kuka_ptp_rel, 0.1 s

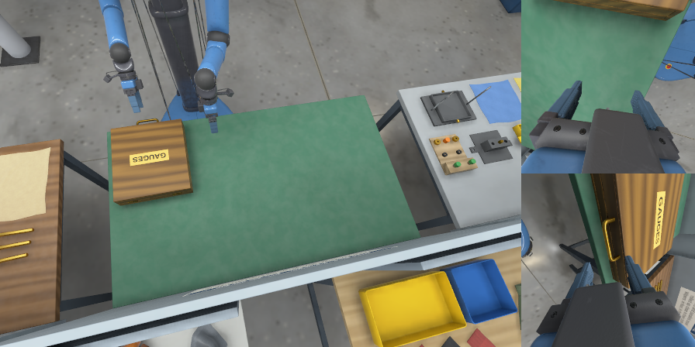R joints -6 -40 131 -4 -51 -83, 335 -202 99, 64 1 -77, 77 0 64, 60. L joints -16 5 111 -3 -105 -75, 480 113 134, 20 0 -98, -98 -1 -20, 92. Torso joints 801. Base. Camera 1100 120 1166, -32 13 -94, 20 98 7

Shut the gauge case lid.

R: PTP_REL {A1 1.31, A2 -0.85, A3 2.31, A4 1.14, A5 -2.52, A6 -1.72}
R: GRIP(71.5)
